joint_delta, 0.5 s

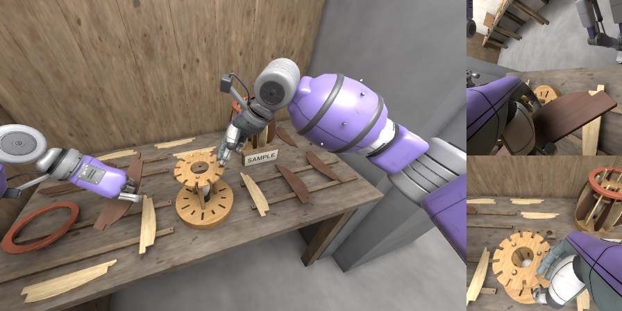R joints 93 31 -62 102 73 -84 77, 488 7 261, -35 44 -83, 93 3 -37, 20, tips 15 29 124, 24 64 125, 6 64 125, -10 40 66. L joints 61 69 -40 105 104 -71 -96, 459 268 175, 46 -4 -89, 33 93 13, 36, tips 15 -12 114, 16 -81 115, 6 -44 63, -10 -43 56. Torso joints 478. Base. Camera 147 -4 558, 77 -4 -64, -5 -100 0

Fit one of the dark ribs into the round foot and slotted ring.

R548303530292520463775501t500500500i500500500m500500500r500500500 L557490509599497481406485t501492500i501507499m500499499r500500500
